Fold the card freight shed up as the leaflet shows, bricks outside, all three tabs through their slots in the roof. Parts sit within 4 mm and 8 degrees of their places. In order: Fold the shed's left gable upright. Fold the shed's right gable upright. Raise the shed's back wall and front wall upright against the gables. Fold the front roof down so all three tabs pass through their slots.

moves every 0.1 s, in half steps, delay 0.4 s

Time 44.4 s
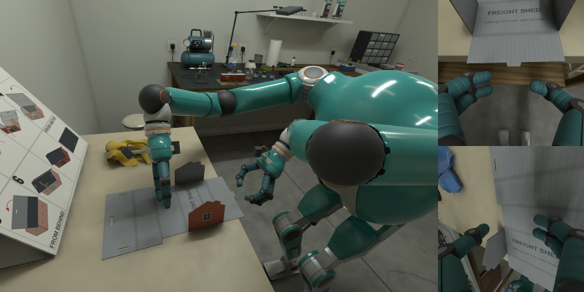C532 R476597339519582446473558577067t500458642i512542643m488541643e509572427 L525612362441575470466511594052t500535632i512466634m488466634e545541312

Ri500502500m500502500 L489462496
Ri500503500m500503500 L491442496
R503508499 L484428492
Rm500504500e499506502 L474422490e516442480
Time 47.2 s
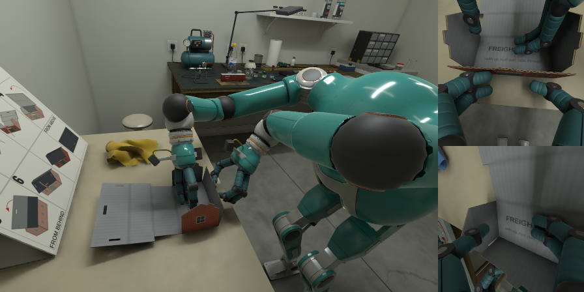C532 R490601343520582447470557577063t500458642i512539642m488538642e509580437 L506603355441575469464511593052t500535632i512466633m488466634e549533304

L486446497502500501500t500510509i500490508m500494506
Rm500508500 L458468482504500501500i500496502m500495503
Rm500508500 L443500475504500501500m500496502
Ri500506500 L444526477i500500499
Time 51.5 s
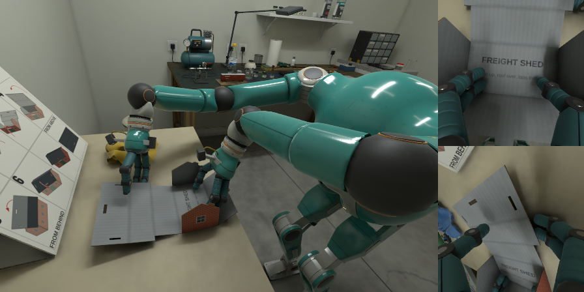C532 R453601351499582443502557582067t500458642i512542643m488542643e507571434 L496606351457588478465506593080t500549645i512452647m488452646e551537298

R518470504489468513500i500503500
R519478507488470515500t500496500i500504500m500501501
R520484510486470516500
R520486510486470516500t500496500i500504500m500501500
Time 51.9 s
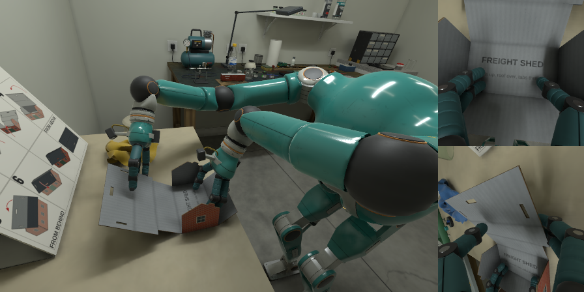C532 R457593349503578437482562576076t500454645i512545647m488549647e507570436 L496606351457588478464506593080t500549645i512452647m488452646e551537298

R519486511488470515500
R520488514488470515500t500497500i500504500m500501499
R520490516486470516500t500498500 Lt500502500
R520492516486470516500t500497500i500503500m500502499
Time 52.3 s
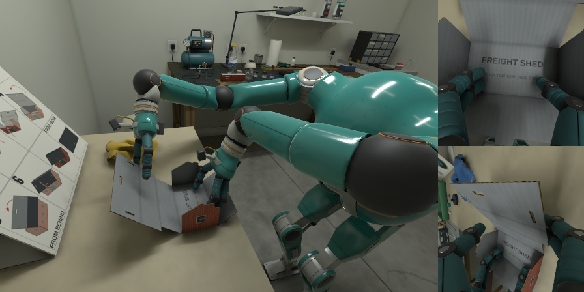C532 R462587351509572431458566562084t500450645i512549647m488552648e507572440 L496606351457588479464505593079t500549646i512452647m488452647e551537298

R520492516487470517500m500502499
R518494515487472517500t500496500i500503500m500503499
R517496517487472517500m500503500
R517500517487470517500t500496500i500504500m500503500
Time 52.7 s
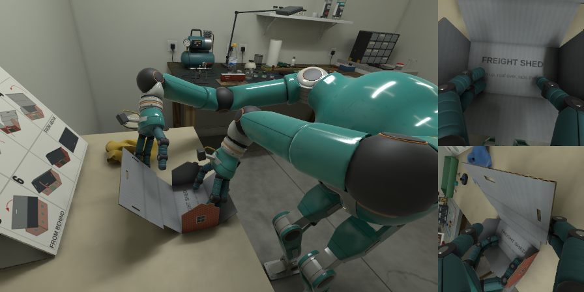C532 R466584354517566427437565544089t500447645i512553647m488554647e508574444 L496606351457588479465505593080t500549646i512452647m488452647e551537298

R515500516486470516500
R513502518486472516500t500496500i500504500m500503500 Lt500502499
R510506519484474515500 Lm500505500
R509508521483474517500t500496500i500504500m500503500
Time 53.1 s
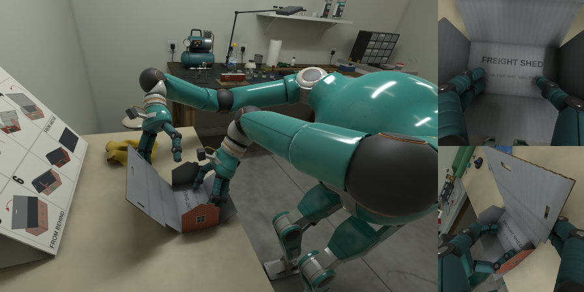C532 R471583357525561425422558522096t500443646i512555647m488558646e508577447 L496606351457588479465506593080t500549646i512452647m488452647e551537298

R509510522483474517500i500503500
R507512522483474517500t500496500i500505500m500502500
R508514520481474516500
R510518519483474517500t500497500i500505500m500502500 Lt500501501m500504501
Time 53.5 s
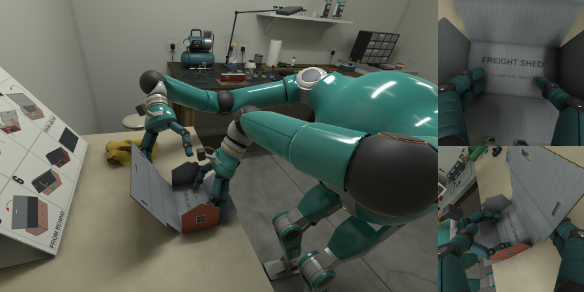C532 R474583361533556424413548497104t500439646i512560647m488562646e509579448 L496606351458588478464506593080t500549645i512452647m488452647e551537298

R511518515483474517500t500498500
R511522511481474516500t500496500i500504500m500504500
R514532507479478516500
R517540506479482516500t500495500i500504500m500505500e514528509
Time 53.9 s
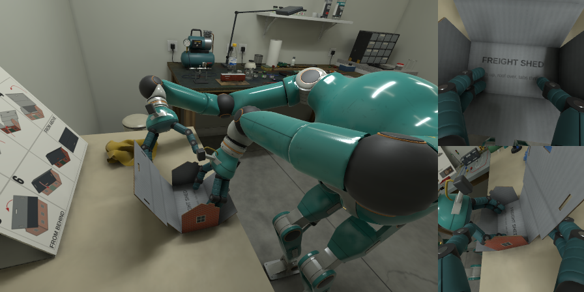C532 R476585366541550424410534474113t500435646i512566646m488564646e511582450 L496606351458588478464506593080t500549645i512452647m488453646e550537298

R517548506479482516500e515528510
R518556504481486516500t500495500i500503501m500505501
R522564504484492520500 Lm500505501
R520552503489496517500m500502500
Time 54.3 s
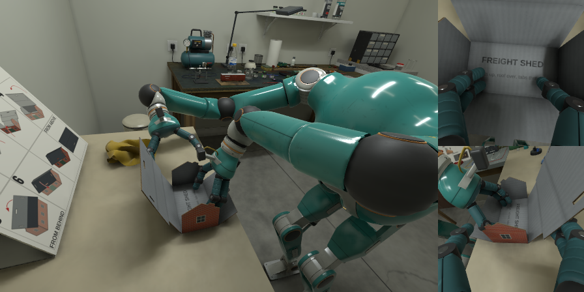C532 R479590369549545425413517454122t500431646i512572646m488568646e512586450 L496606351457588478464506593080t500549645i512452647m488452647e551537298

R511526500i500497502
Ri500496502
Ri500495502
Ri500494502
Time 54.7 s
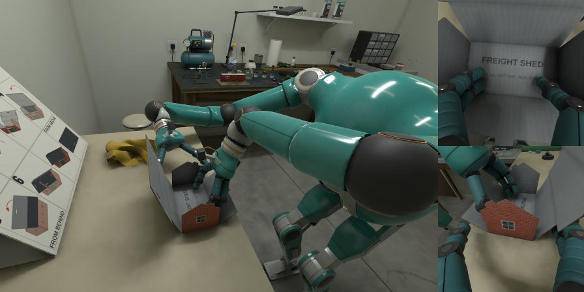C532 R483602370550541423417498445126t500426645i512578645m488574647e517594453 L496606351457588478464506593080t500549645i512452647m488452647e551537298

R501502496498506499500i500494502
R506504489494520498500i500495502
R508506484493530497500i500496501
R509506482491532496500i500496501 Lm500505500
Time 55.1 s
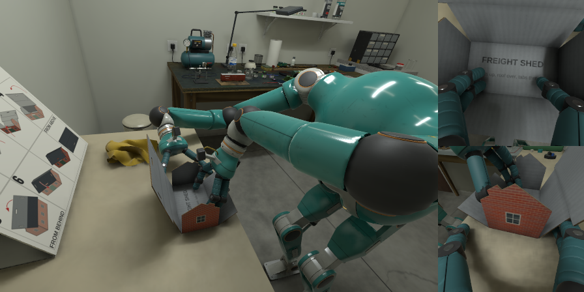C532 R485605370549541423417494444126t500425645i512577646m488574646e518597454 L496606351458588478464506593080t500549645i512452647m488452647e550537298

R507500486493524497500t500502501i500497501m500498501
R505490493497512497500t500507503i500496502m500495502
R501484496500504496500t500510504i500493503m500492503 Lt500501500
R500482496t500510503i500492502m500493502
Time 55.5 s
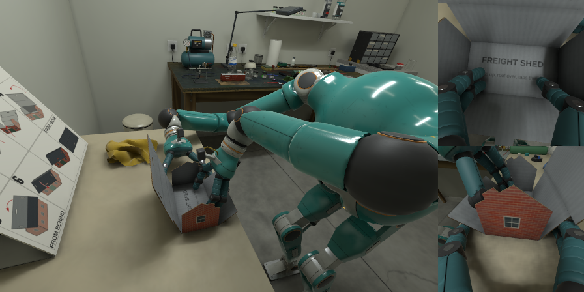C532 R485605367536537414409493459126t500425645i512574647m488574646e523602458 L496606351458588478464506593080t500549645i512452647m488452647e551537298

R500484496501502498500t500506501i500493502
R499486497501502498500t500503501
R497486497501502498500t500502500i500496501m500498500
Rt500503500m500498500
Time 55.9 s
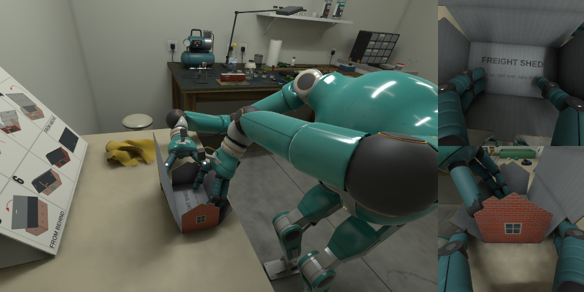C532 R486604366530534411406495466123t500430648i512572648m488569648e527606461 L496606351457588479464506593080t500549645i512452647m488452646e551537298

R497492497 L500512500
R497492497500500500500t500505501m500498500 L500506500t500501501
Ri500497500m500498500 L495496496
Rt500505501i500496500m500498500 L489484494t500501501
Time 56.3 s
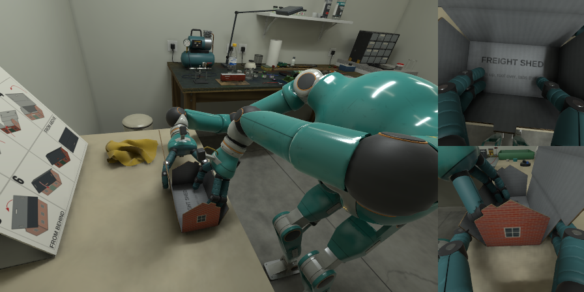C532 R486602366529534411405497468116t500433648i512567649m488565649e526605461 L496606351457588479464505593079t500549645i512452647m488452646e551537298

R498498499t500504500m500498500 L486472493499502502500t500510501i500492500m500491501
Ri500495500 L490460492502506507500t500511500i500490500m500486500
Rt500503499i500495500m500498499 L494456493505508510500t500509499
Rt500504500i500495500m500498499 L494456493504508512500m500492499
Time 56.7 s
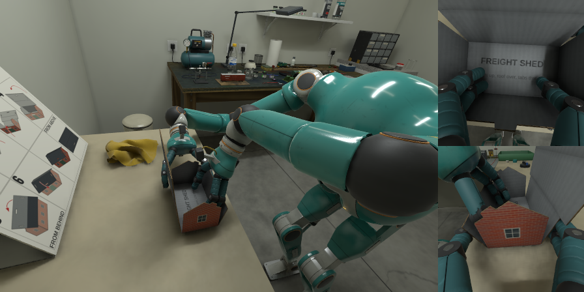C532 R486601366529534411406496467111t500436648i512565649m488562649e526605461 L495605351458588479464505593078t500549646i512452647m488456647e551536298

Rt500505500i500495500m500497499 L495466496503506510500t500501499
Rt500506500i500495500m500497499
Ri500494500m500496500
Rt500505500i500493500m500495500
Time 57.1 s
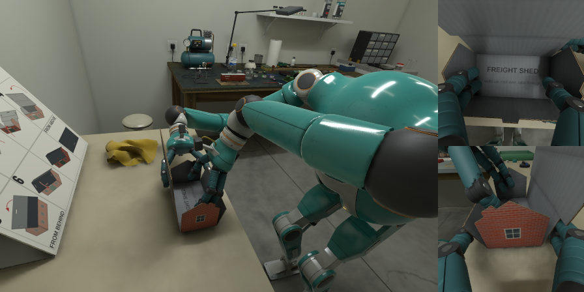C532 R486600366529534411405497468106t500438647i512562648m488560649e525604461 L493597349452586483468501595098t500559646i512443647m488444647e553533295

R500504500t500505500i500493500m500495500
R500510500t500506500m500495500
R500510500t500506500i500494500m500495500 L500500500
R500506500t500506499i500494500m500495500
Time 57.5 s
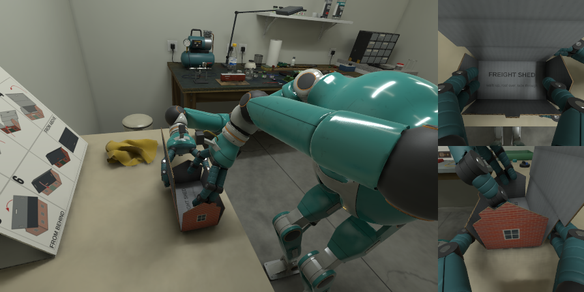C532 R486600366529534411405497468099t500442647i512559648m488557648e525604461 L492593349449585484470500595100t500559645i512442647m488442647e555531293

Rt500506499i500493500m500494500
Rt500507500m500493500
Rt500507500i500494500m500493500
Rt500505500i500496500m500495500
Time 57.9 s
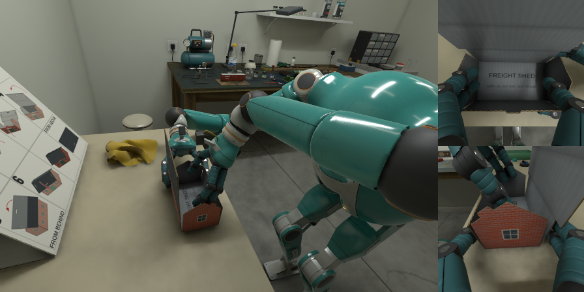C532 R485602366529534411405497468093t500445647i512556647m488554648e526605461 L492593349449585484470500595100t500559645i512442647m488442647e555531293

Rt500503500i500498500m500496500
Rt500501500i500499500m500498500
Rt500501500i500501500m500499500 L499500504
Rt500501500 L497500507
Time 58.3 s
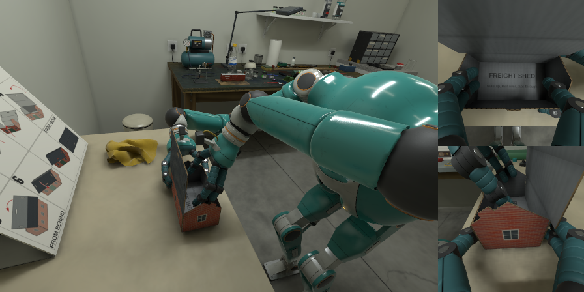C532 R486602366529534411405497468088t500447646i512552647m488552647e526605461 L492593349449585484470500595100t500559645i512442647m488442647e555531293

Rt500501500m500499500 L497500507
Rt500501500m500499500 Lt500501500i500499500m500499500
Lt500509500i500490500m500491500
Rt500501500i500499500
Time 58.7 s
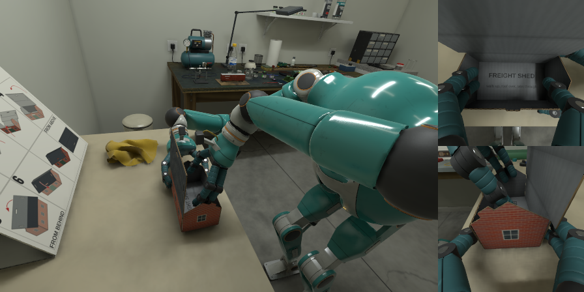C532 R485602366529534411405497468090t500446646i512553647m488553647e526605461 L492593349449585484470500595100t500559645i512442647m488442647e555531293

Rt500501500m500499500
Lm500497500
hold
hold
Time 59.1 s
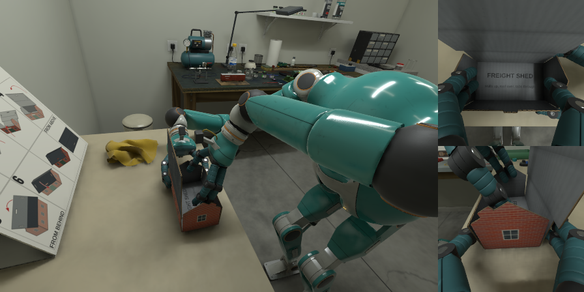C532 R485602366529534411405497468093t500445645i512555647m488554647e526605461 L492593350449585484470500595109t500564645i512437647m488438647e554531294

hold
hold
hold
L499500502
L499500504
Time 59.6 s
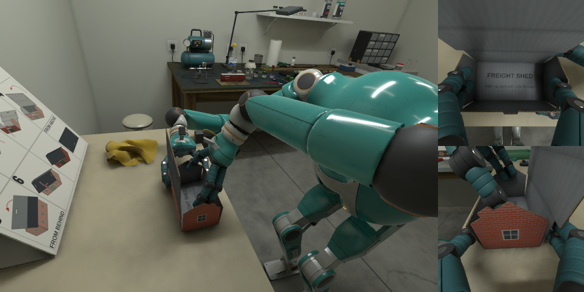C532 R485602366529534411405497468094t500444645i512555647m488554647e526605461 L492593350449585484470500595119t500568645i512433647m488433647e554531294

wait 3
Lt500490500i500508500m500508500
Lt500486500i500511500m500511500
Li500511500m500511500
Lt500498501i500499500m500499500
Lt500502501i500500501m500500501
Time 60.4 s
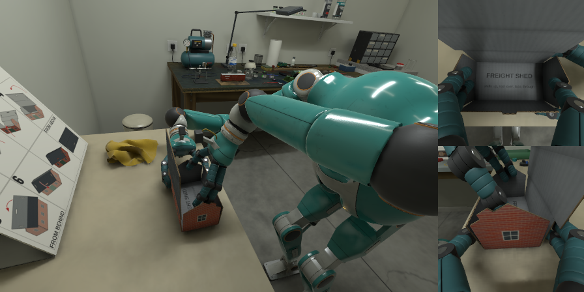C532 R485602366529534411405497468094t500444645i512555647m488554647e526605461 L492593351449585484470500595119t500568645i512433647m488433647e554531294

Lt500503500i500504500m500504500
Lt500499499i500503499m500503499
Lt500496499i500502499m500503499
Lt500499500m500499500
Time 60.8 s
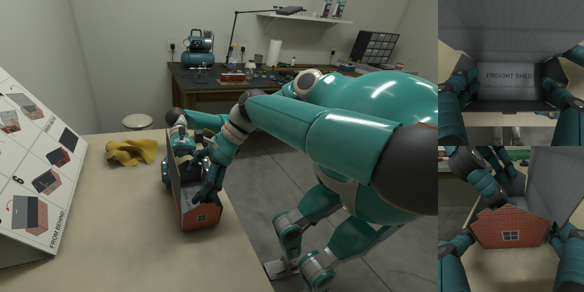C532 R485602366529534411405497468094t500444645i512555647m488554647e526605461 L492593351449585484470500595099t500557646i512441647m488441647e554531294

Lt500497500i500502500m500502500
Lt500499500i500503500m500503500
Li500502500m500502500
Lt500497500i500503500m500503500
Lt500499500i500502500m500501500
L500476500501498498500t500497500i500503500m500503500
L504434501501492498500t500501500i500499500m500499500e507460509
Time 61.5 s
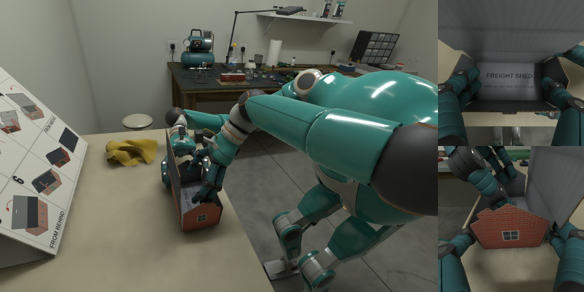C532 R485602366529534411405497468094t500444645i512555647m488554647e526605461 L492593350449585484470500595092t500555645i512446647m488446647e554531294

L502404501503492493500t500501500i500499500m500499500e513444511
L494396498504496482500t500501500i500499500m500499500
L483400494507500477500
L474410490507504475500
L463428486505508474500
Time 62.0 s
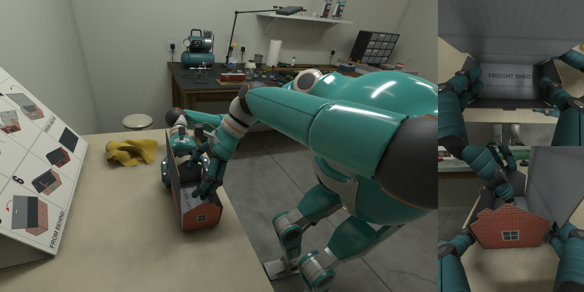C532 R485602366529534411405497468094t500444645i512555647m488554647e526605461 L492587350450585483467500595088t500553645i512448646m488448647e555527295

L449450483505512476500
L441468480504512478500
L446488480503508482500
L451504482503502486500
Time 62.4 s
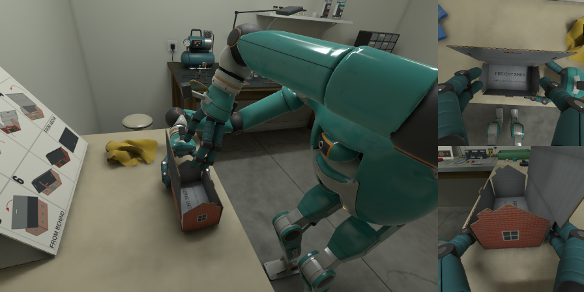C532 R485602366529534411405497468094t500444645i512555647m488554647e526605461 L489565349464593487467500594090t500554645i512447647m488447647e556518299

L455512483504500489500
Rt500504500i500497500m500497500 L464522487504500491500
Rt500505500i500496500m500496500 L482544491
L504552500
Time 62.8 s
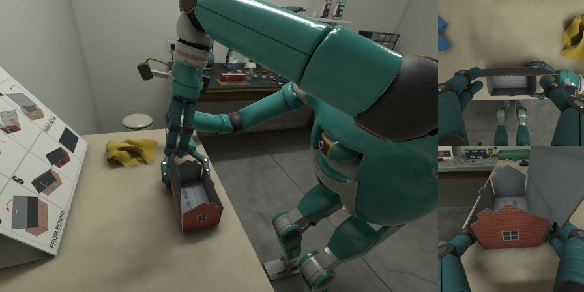C532 R485602366529534411405497468094t500444645i512555647m488554647e526605461 L478558346480598493475502597090t500554645i512447647m488447647e551519311

L531534509499498504500
Rt500504501 L551512519498500506500
L566508525496500509500
Rm500496501 L571516527496500518500
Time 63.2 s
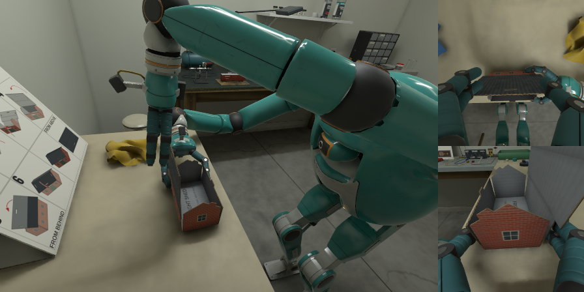C532 R485602366529534411405497468093t500444645i512555646m488554647e526605461 L472564343488599496476501597090t500554645i512447647m488447647e547524322

L576528526492500522500
L574542525491500524500
L564554524491500524500
L551560519492500522500
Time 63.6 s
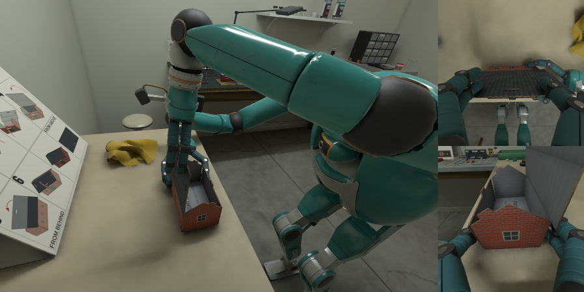C532 R486602366529534411405497468090t500446645i512553646m488553647e526605461 L481569347483598493475502597090t500554645i512447647m488447647e550524307

L534558513492502521500e501508492
L519550507494502515500e498506499
L507536503497500507500e496510500
L502524501499500502500
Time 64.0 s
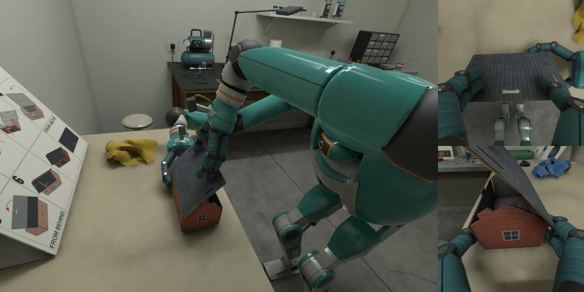C532 R486602366529534411406497467090t500446646i512553646m488553647e526605461 L496577352464592486474504596090t500554645i512447647m488447646e555523296

Ri500498501m500496500 L500512500
hold
Lm500501500
hold
